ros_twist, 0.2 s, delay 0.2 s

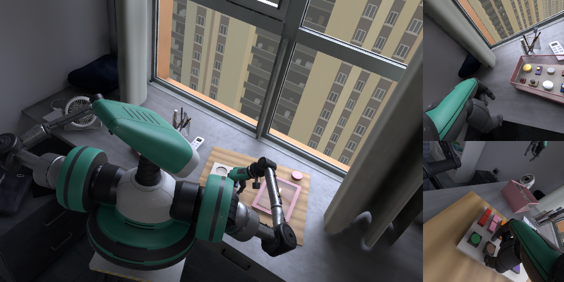R 431 -264 836, 2 2 -100, 11 99 2, 21, tips 15 21 125, 15 71 126, 6 44 69, -10 41 61, -22 40 55. L 453 282 1030, 0 -1 -100, -99 -17 0, 23, tips 15 -21 124, 15 -73 126, 7 -44 74, -10 -40 66, -22 -39 60. Base. Camera -625 -201 2046, 74 5 -67, 18 -98 13

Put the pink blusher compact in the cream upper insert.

right_twist: {linear: {x: 0.000, y: 0.000, z: 0.022}, angular: {x: 0.00, y: 0.00, z: 0.00}}
right_gripper: {position: 0.019}
right_thumb: {thumb_x: 0.000, thumb_y: 0.000, thumb_z: 0.000}
right_index: {index_x: 0.000, index_y: 0.000, index_z: 0.000}
right_middle: {middle_x: 0.000, middle_y: 0.000, middle_z: 0.000}
right_ring: {ring_x: 0.000, ring_y: 0.000, ring_z: 0.006}
right_little: {little_x: 0.001, little_y: -0.001, little_z: 0.005}
left_twist: {linear: {x: 0.000, y: 0.000, z: 0.000}, angular: {x: 0.00, y: 0.00, z: 0.00}}
left_gripper: {position: 0.024}
left_thumb: {thumb_x: 0.000, thumb_y: 0.000, thumb_z: 0.000}
left_index: {index_x: 0.000, index_y: 0.000, index_z: 0.000}
left_middle: {middle_x: 0.000, middle_y: 0.000, middle_z: 0.000}
left_ring: {ring_x: 0.000, ring_y: 0.000, ring_z: 0.000}
left_little: {little_x: 0.000, little_y: 0.000, little_z: 0.000}
cmd_vel: {linear: {x: 0.000, y: 0.000}, angular: {z: 0.00}}
